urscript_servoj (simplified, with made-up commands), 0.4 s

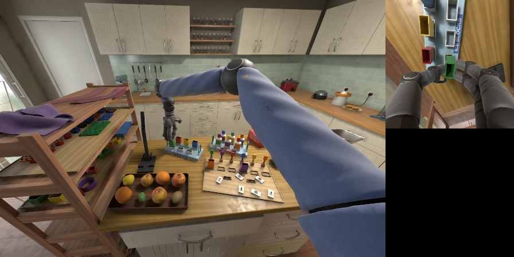R joints 109 1 -121 64 -72 32 -1, 925 72 125, -3 1 -100, -89 46 3, 16, tips 0 -19 176, 15 20 177, -15 19 178. Torso joints 699. Base. Head -5 30. Camera 149 -10 640, 86 -8 -50, -9 -100 0
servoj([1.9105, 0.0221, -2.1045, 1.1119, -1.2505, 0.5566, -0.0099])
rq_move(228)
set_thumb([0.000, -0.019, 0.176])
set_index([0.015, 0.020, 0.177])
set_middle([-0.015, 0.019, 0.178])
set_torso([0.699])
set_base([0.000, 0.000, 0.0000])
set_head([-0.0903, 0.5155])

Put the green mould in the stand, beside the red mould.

servoj([1.8976, 0.0314, -2.1001, 1.1160, -1.2351, 0.5459, -0.0095])
rq_move(253)
set_thumb([0.000, -0.008, 0.172])
set_index([0.015, 0.012, 0.175])
set_middle([-0.015, 0.010, 0.175])
set_base([0.000, 0.000, -0.0006])
set_head([-0.0878, 0.5155])
